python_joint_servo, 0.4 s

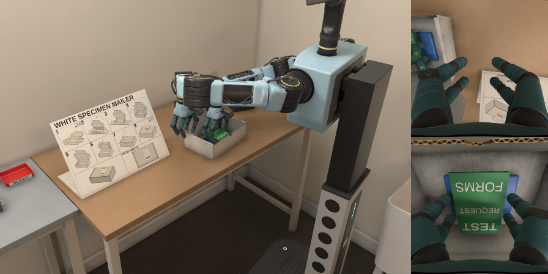R joints 62 1 -80 63 61 -86 -27, 481 43 53, 0 -1 -100, 2 100 -1, 83, tips 19 -50 131, 19 49 132, -19 49 132, -19 -50 132. L joints 102 52 -116 100 95 -72 -45, 484 249 152, -1 0 -100, 1 100 0, 36, tips 18 26 131, 19 -26 131, -19 -26 131, -19 26 131. Torso joints 801. Base. Camera -428 1284 991, 52 -67 -53, -78 -62 1
right.servo_j([1.078, 0.010, -1.400, 1.108, 1.057, -1.493, -0.474])
right.gripper.move(0.083)
right.move_thumb(0.019, -0.050, 0.131)
right.move_index(0.019, 0.049, 0.132)
right.move_middle(-0.019, 0.049, 0.132)
right.move_ring(-0.019, -0.050, 0.132)
left.servo_j([1.774, 0.904, -2.026, 1.740, 1.655, -1.261, -0.790])
left.gripper.move(0.036)
left.move_thumb(0.018, 0.026, 0.131)
left.move_index(0.019, -0.026, 0.131)
left.move_middle(-0.019, -0.026, 0.131)
left.move_ring(-0.019, 0.026, 0.131)
torso.move(0.801)
base.move(0.000, 0.000, 0.000)

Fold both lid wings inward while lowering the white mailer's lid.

right.servo_j([1.085, 0.016, -1.396, 1.124, 1.061, -1.505, -0.468])
right.gripper.move(0.095)
right.move_thumb(0.019, -0.056, 0.131)
right.move_index(0.019, 0.056, 0.132)
right.move_middle(-0.019, 0.056, 0.132)
right.move_ring(-0.019, -0.056, 0.131)
left.gripper.move(0.034)
left.move_thumb(0.018, 0.025, 0.132)
left.move_index(0.019, -0.025, 0.131)
left.move_middle(-0.019, -0.025, 0.131)
left.move_ring(-0.019, 0.025, 0.131)
